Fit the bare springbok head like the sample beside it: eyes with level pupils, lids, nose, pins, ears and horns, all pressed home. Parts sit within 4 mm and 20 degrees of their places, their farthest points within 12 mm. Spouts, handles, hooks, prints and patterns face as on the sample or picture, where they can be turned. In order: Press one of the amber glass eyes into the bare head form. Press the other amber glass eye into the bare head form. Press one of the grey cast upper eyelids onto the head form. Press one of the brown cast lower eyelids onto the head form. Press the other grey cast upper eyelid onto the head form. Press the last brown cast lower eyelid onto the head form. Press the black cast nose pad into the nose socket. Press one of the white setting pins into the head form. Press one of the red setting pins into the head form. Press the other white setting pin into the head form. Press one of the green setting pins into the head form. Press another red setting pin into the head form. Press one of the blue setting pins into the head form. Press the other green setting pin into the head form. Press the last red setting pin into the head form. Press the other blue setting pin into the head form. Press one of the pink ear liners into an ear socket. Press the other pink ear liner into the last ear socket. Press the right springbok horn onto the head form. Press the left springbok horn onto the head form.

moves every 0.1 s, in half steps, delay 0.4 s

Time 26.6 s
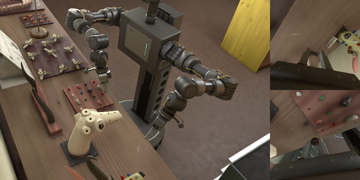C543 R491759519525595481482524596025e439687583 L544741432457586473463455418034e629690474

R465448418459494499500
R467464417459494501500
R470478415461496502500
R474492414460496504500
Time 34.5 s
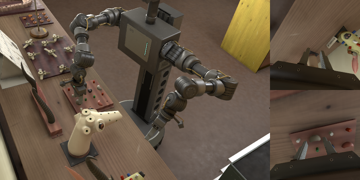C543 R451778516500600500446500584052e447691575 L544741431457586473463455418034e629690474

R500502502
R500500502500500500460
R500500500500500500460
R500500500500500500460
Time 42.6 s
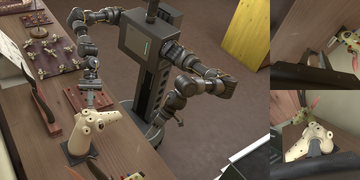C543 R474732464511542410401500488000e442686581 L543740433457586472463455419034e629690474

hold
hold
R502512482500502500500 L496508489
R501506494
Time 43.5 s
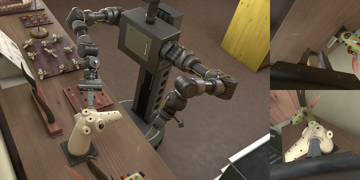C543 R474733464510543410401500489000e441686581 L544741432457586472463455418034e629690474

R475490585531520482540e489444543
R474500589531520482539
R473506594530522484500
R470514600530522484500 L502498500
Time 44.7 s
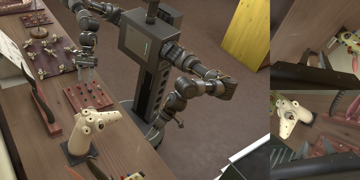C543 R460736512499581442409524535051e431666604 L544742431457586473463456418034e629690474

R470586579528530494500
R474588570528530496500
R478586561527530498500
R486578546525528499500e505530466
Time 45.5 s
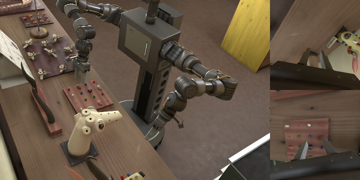C543 R449767544491597477434511574051e423675607 L544741431457586473463455418034e629690474

R499510504
R500502500502502500500
hold
hold
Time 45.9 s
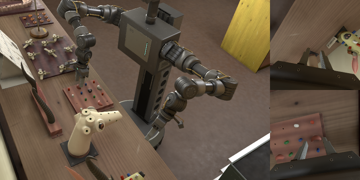C543 R447777548488599491446501584051e426680601 L544742431457586473463456418034e629690474

hold
hold
hold
hold
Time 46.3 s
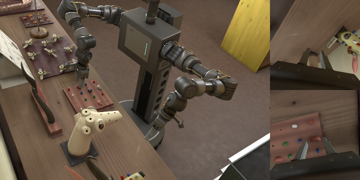C543 R447777548488599492447500585051e426681599 L544742431457586473463455418034e629690474

R500508502
R500518502
R502526502500500498500
R500526502
R500520502
R500512502
hold
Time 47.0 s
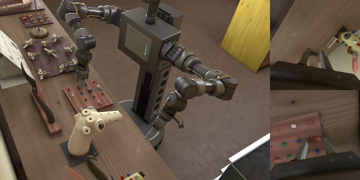C543 R447779548488599492447500585051e426682599 L544742431457586473463455418034e629690474

hold
R500500500
R500500500500498500460
R500500500500498500460
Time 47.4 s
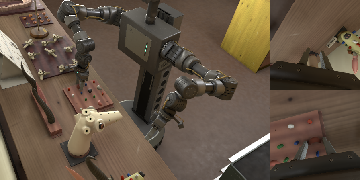C543 R447783548489599492447500585051e425685598 L544742431457586473463455418034e629690474

R500500500500500500460
R500500500500500500490
R500494500500500500490
R500482500500500500490
R500468502498502500500
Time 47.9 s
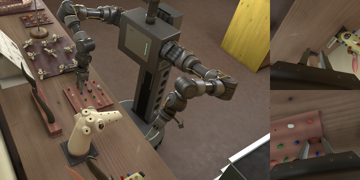C543 R447783548489599492446500584041e425685598 L544742431457586473463455418034e629690474

R500456502496506499500
R500450498492514498500
R502450492485524495500e494470529
R505452487481532492500
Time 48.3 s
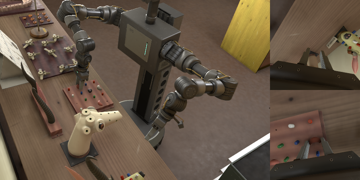C543 R447782548489599492446500584040e425685598 L544742431457586473463455418034e629690474

R508452481480536489500
R510448475480536489500
R511446468480536487500
R514444462480536487500
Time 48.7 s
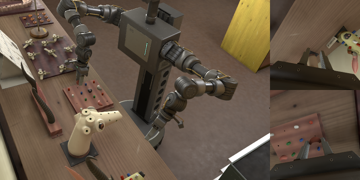C543 R448773548489599488454506589040e425679603 L544742431457586473463455418034e629690474

R515446458481534485500
R519446453481534485500
R519448449481534484500
R520450445481534484500e512486492
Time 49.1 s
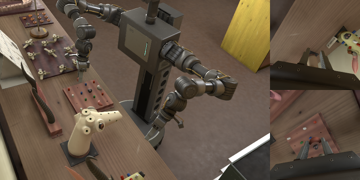C543 R449763543492597477478521595040e423675607 L544741431457586473463455418034e629690474

R521452443482534482500e512488490
R523454442482532482500
R524458440482532482500
R524462438480532479500
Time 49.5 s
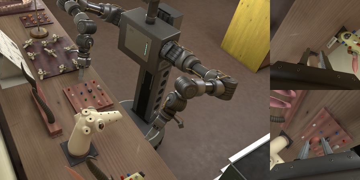C543 R453752534495594466503534594040e424673608 L544741431457586473463455418034e629690474

R522466435480532477500
R525470434482530478500
R522474435483530476500
R525478434483530476500
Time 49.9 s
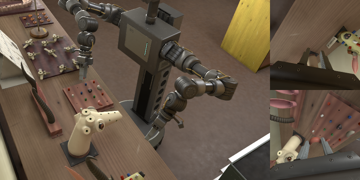C543 R457743523498590456528543586040e427671605 L544742431457586473463455418034e629690474

R523482433483530474500e513520470
R525488432483528474500e515520469
R523490433483526474500
R522494435484526472500
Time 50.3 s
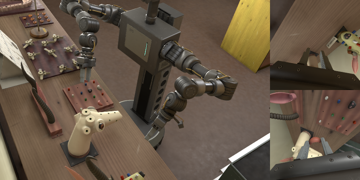C543 R462737510501584445553546571040e430673600 L544741431457586473463455418034e629690474

R520498437484526470500
R518502438484526470500
R517504440484526470500
R517506442484524470500
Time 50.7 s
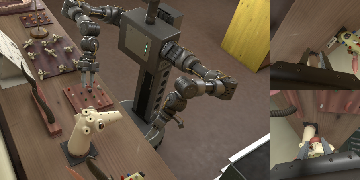C543 R467734496503577436573542554040e433678593 L544742431457586473463455418034e629690474

R516510446485522468500
R513512450485522468500
R509512457487522468500e503548484
R508510465488518473500e503540488
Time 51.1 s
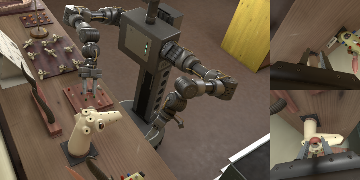C543 R471734484506569428589529536040e435686587 L544742431457586473463455418034e629690474

R506508475491512477500e499532496
R503506484493508484500
R500502492496504491500
R501502496497502495500
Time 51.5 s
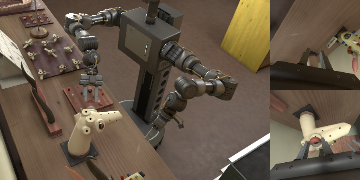C543 R473737474508560421597511519040e436696583 L544742431457586473463455418034e629690474

R500500500
hold
hold
hold
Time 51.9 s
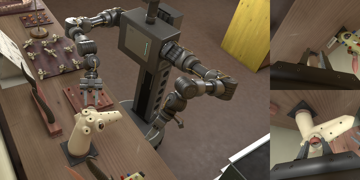C543 R474738470510555417599500512040e436701582 L544742431457586473463455418034e629690474

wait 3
R500504492502502500500
R501510484504502501500
R502510480
R503508484
R501506486
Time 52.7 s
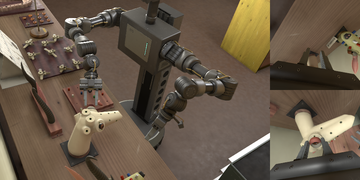C543 R474738470510554417599500512040e436701582 L544742431457586473463455418034e629690474

R501508486
R501506486
R500506490
hold
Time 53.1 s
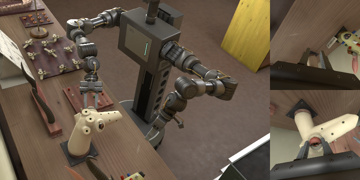C543 R475740466509556418599500511040e439702579 L544742431457586473463455418034e629690474

hold
hold
R498502498
R500500500500500500510
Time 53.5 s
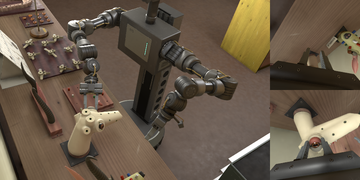C543 R475741465510556418599500511040e441702578 L544741432457586472463455418034e629690474

R500500500500500500509
R500500500
hold
R500498502
R499494512
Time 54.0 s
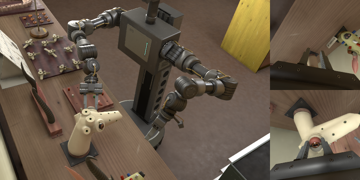C543 R475741465510556417599500511040e440703578 L544742431457586473463455418034e629690474

R498490520
R497494524
R497500524498500500460
R498508518500500500460
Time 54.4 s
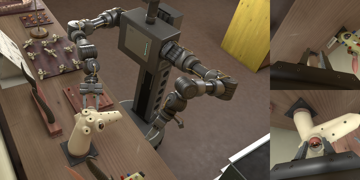C543 R475741465510556418599500511049e440703578 L544742431457586473463455418034e629690474

R500514508500500500460
R500510502500500500470
R498506498
R499502496
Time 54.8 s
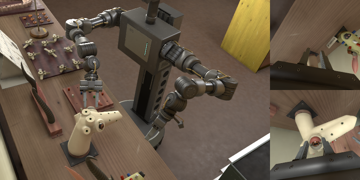C543 R474740469509555417599500511045e437702581 L544741431457586473463455418034e629690474

R501504494
R500506490
R500510484
R499514477
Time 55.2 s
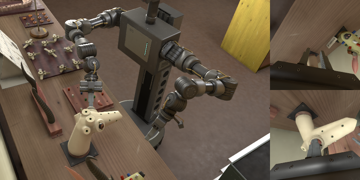C543 R474742469510555417599500511000e436704581 L544742431457586473463455418034e629690474

R499518475
R499518475
hold
R499518475 L500508490
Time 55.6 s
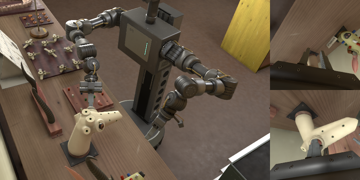C543 R474742469510555417599500512000e437704580 L544741432457586472463455419034e629690474

hold
hold
hold
R497514485e505494495 L495508493499506496500
R497508497502502502500 L493508494497514493500
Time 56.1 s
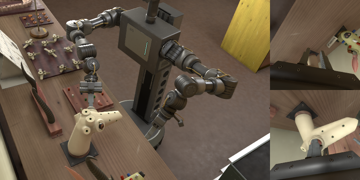C543 R474742469510555417599500512000e438705580 L544741433457586472463455419034e629690474

R491498523502500502500 L487504503495524487500
R486488554501498504500 L480498516491530484500
R472478588499498506500 L470488534488534481500
R461478612496496507500e429480581 L461484549488536481518
R453486619498496510500 L453486557490536481500
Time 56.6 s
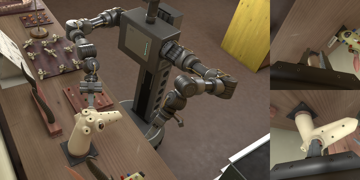C543 R474742469510555417599500512000e437704581 L544741432458586473459455421034e628690474

R450496614498496508500 L447492562491536484500
R451500610499496506500 L446496570493536484500e443452500
R451504610499496506500 L443496580494536482500
R449502612499496506500 L439494589493536484500
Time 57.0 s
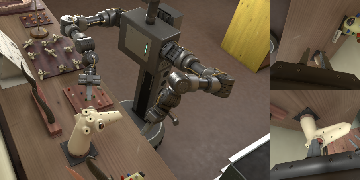C543 R469739483509554417599504513000e426701591 L538740437463590476438456435034e622684473

R446504613499496506500e456504615 L436498596493536484500
R445506611499496506500 L436504596493536484500
R447508609499496506500 L437508599495536485500e410456511
R445508611501496506500 L439510601497534487500e407458514
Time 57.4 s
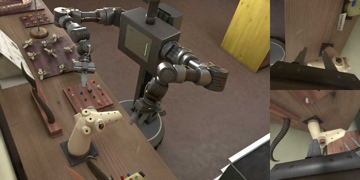C543 R460739505508554416598509515000e414701611 L528739451468592480419462455052e610675472

R445508609 L440512604497534487500e403464520
R445510609499498504500 L444518604497534487500e401472523
R443512608499496506500 L444520604497534487500e397476529
R443510608498496508500 L447524603498534489500e399482531
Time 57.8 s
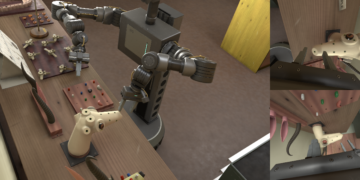C543 R449740527507553415598514517000e406703635 L515739470474595482407470479052e593667474

R443510608499496506500 L448528603498534489500
R445512609499498506500 L452532604500534490500
R444512606499496506500 L454536605501534488500
R447512603498496508500 L455540603501536488500
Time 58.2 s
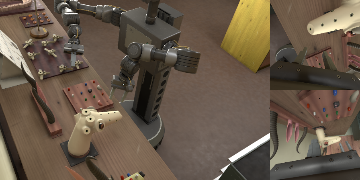C543 R438742548507553415597517519000e404707662 L503742490479597485402479501052e573660478

R448508595498496508500 L457544603500536490500e398510555
R458508579498496510500 L462550600500538490500
R468506561498496510500 L464554599500538490500
R482504535 L468556591501540488500
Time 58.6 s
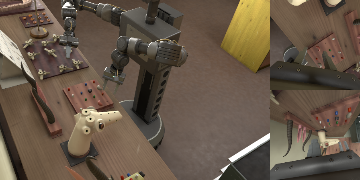C543 R427744569507552415595522521000e411710690 L494749510483598489404486524052e553659485

R493502515499498504500 L473558584503540488500
L478556573504540491500
L482556562504538491500
L488550546504536493500
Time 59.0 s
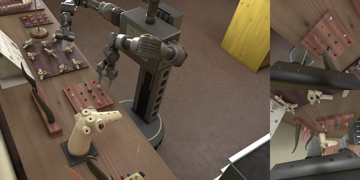C543 R418746586506551414593528523000e421712707 L486758531489599492412494548052e533663496

L492546535504536493500e465528527
L496536520503530495500
L498524510503522495500
L500514502503512497500
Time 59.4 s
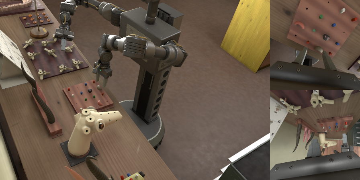C543 R417746588506551414592530524000e423712710 L481769546495600496428499570052e518671506

L500506502500506498500
hold
hold
hold
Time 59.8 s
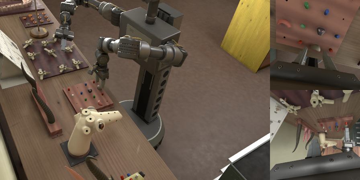C543 R417746588506551414592530524000e423712709 L479777551499600499444500583052e513676509

hold
hold
hold
hold
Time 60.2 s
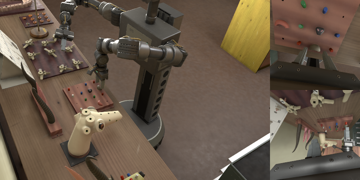C543 R417746588506551414593530524000e423712709 L479778551500600499446501584052e512676510

L502508498502502500500
L502518498
L500526498
L500528498
L500520500
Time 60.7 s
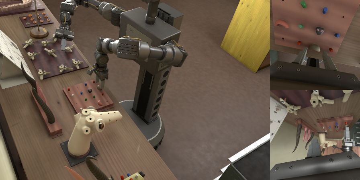C543 R417746588506551414593530524000e423712709 L479778551500600499446501584052e512676510

L500512500
L500504500
hold
hold
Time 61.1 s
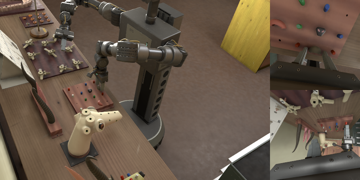C543 R417746588506551414593530524000e423712709 L479783551500600500447500585052e512680509

L500500500500500500460
L500500500500500500460
L500500500500500500460
hold
L502500500500500500490
L502500500500500500490
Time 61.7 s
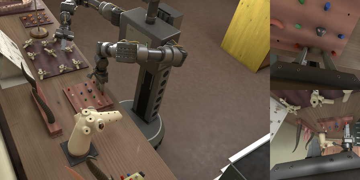C543 R417746588506551414593530524000e423712709 L479784551500600500447500585052e511681509

L500498500500500500490
L500488500
L500476498500502502500
L502462498502504502500
L503450497503506505500
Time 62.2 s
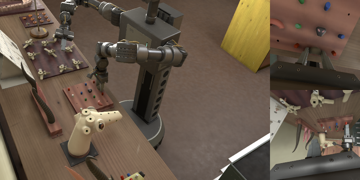C543 R417746588506551414593530524000e423712709 L479784551500600500447500585041e511681509

L509438488508514512500
L518430475512522521500
L527420459513526525500e599450422
L535416444513526525500e619454418
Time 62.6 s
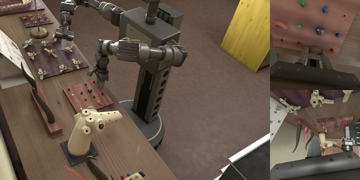C543 R417746588506551414593530524000e423712709 L480778551499600501449499586041e513678508

L537418434509526523500
L539422427507524522500
L538426420507522522500
L537432416507520522500
